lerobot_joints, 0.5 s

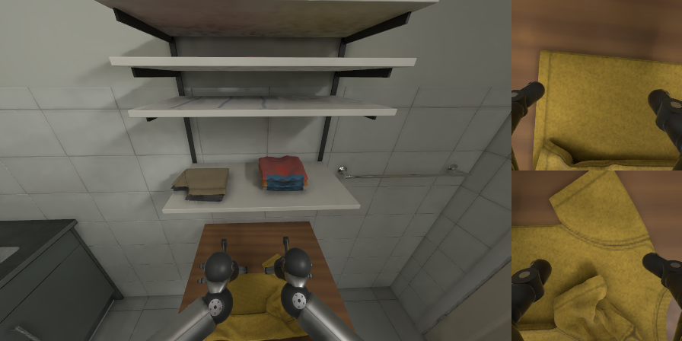R joints 15 18 -44 115 58 -95 78, 532 -127 882, 44 2 -90, 3 -100 -1, 79, tips 0 -49 145, 23 103 129, 0 48 146, -23 103 129. L joints 22 17 -56 111 58 -96 89, 537 78 883, 46 0 -89, 0 -100 1, 90, tips 0 55 145, 23 -102 130, 0 -53 147, -23 -103 129. Torso joints 783. Base. Head -3 29. Camera 150 -5 1536, 87 -5 -48, -5 -100 0
{"right_j1.pos": 14.6, "right_j2.pos": 17.6, "right_j3.pos": -43.9, "right_j4.pos": 114.6, "right_j5.pos": 57.7, "right_j6.pos": -95.4, "right_j7.pos": 77.9, "right_grip.pos": 63, "right_thumb_x.pos": 0.0, "right_thumb_y.pos": -49.5, "right_thumb_z.pos": 144.9, "right_index_x.pos": 23.0, "right_index_y.pos": 103.1, "right_index_z.pos": 128.6, "right_middle_x.pos": 0.0, "right_middle_y.pos": 47.6, "right_middle_z.pos": 146.4, "right_ring_x.pos": -23.0, "right_ring_y.pos": 102.9, "right_ring_z.pos": 129.0, "left_j1.pos": 22.1, "left_j2.pos": 17.2, "left_j3.pos": -55.6, "left_j4.pos": 110.7, "left_j5.pos": 58.2, "left_j6.pos": -95.7, "left_j7.pos": 89.4, "left_grip.pos": 72, "left_thumb_x.pos": 0.0, "left_thumb_y.pos": 54.9, "left_thumb_z.pos": 144.5, "left_index_x.pos": 23.0, "left_index_y.pos": -102.2, "left_index_z.pos": 129.5, "left_middle_x.pos": 0.0, "left_middle_y.pos": -53.2, "left_middle_z.pos": 146.7, "left_ring_x.pos": -23.0, "left_ring_y.pos": -102.9, "left_ring_z.pos": 128.9, "t1.pos": 782.9, "forward.pos": 0.0, "left.pos": 0.0, "turn_left.pos": 0.0, "pan.pos": -3.0, "tilt.pos": 28.6}

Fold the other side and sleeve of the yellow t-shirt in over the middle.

{"right_j1.pos": 14.5, "right_j2.pos": 17.1, "right_j3.pos": -43.5, "right_j4.pos": 114.1, "right_j5.pos": 57.6, "right_j6.pos": -95.3, "right_j7.pos": 77.4, "right_grip.pos": 63, "right_thumb_x.pos": 0.0, "right_thumb_y.pos": -49.3, "right_thumb_z.pos": 145.2, "right_index_x.pos": 23.0, "right_index_y.pos": 102.8, "right_index_z.pos": 128.4, "right_middle_x.pos": 0.0, "right_middle_y.pos": 48.0, "right_middle_z.pos": 146.4, "right_ring_x.pos": -23.0, "right_ring_y.pos": 103.1, "right_ring_z.pos": 129.1, "left_j1.pos": 21.9, "left_j2.pos": 16.8, "left_j3.pos": -55.1, "left_j4.pos": 110.2, "left_j5.pos": 58.1, "left_j6.pos": -95.5, "left_j7.pos": 88.9, "left_grip.pos": 71, "left_thumb_x.pos": 0.0, "left_thumb_y.pos": 55.0, "left_thumb_z.pos": 144.4, "left_index_x.pos": 23.0, "left_index_y.pos": -102.4, "left_index_z.pos": 129.3, "left_middle_x.pos": 0.0, "left_middle_y.pos": -53.9, "left_middle_z.pos": 147.1, "left_ring_x.pos": -23.0, "left_ring_y.pos": -102.9, "left_ring_z.pos": 129.1, "t1.pos": 782.9, "forward.pos": 9.3, "left.pos": -1.2, "turn_left.pos": 0.0, "pan.pos": -3.0, "tilt.pos": 28.6}
